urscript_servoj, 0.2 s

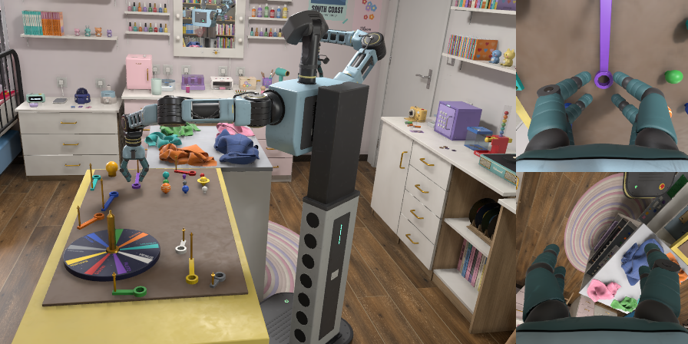R joints 13 130 -7 102 -50 91 95, 353 -444 372, 0 0 -100, 0 100 0, 112, tips 19 -66 131, 19 66 131, -19 66 131, -19 -66 131. L joints 88 50 -111 64 -81 69 -114, 542 395 54, 0 0 -100, -60 -80 0, 28, tips 19 22 131, 19 -22 131, -19 -22 131, -19 22 131. Torso joints 724. Base. Camera -973 1365 766, 62 -70 -36, -73 -68 5
servoj([0.2340, 2.2734, -0.1197, 1.7819, -0.8714, 1.5817, 1.6552]) # right
rq_move(0) # right
set_thumb([0.019, -0.066, 0.131]) # right
set_index([0.019, 0.066, 0.131]) # right
set_middle([-0.019, 0.066, 0.131]) # right
set_ring([-0.019, -0.066, 0.131]) # right
servoj([1.5283, 0.8811, -1.9325, 1.1211, -1.4114, 1.2087, -1.9956]) # left
rq_move(190) # left
set_thumb([0.019, 0.022, 0.131]) # left
set_index([0.019, -0.022, 0.131]) # left
set_middle([-0.019, -0.022, 0.131]) # left
set_ring([-0.019, 0.022, 0.131]) # left
set_torso([0.724])
set_base([0.000, 0.000, 0.0000])

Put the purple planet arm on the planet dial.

servoj([1.4739, 0.8530, -1.9366, 1.0883, -1.4153, 1.1629, -2.0041]) # left
rq_move(189) # left
set_base([0.000, 0.000, -0.0002])
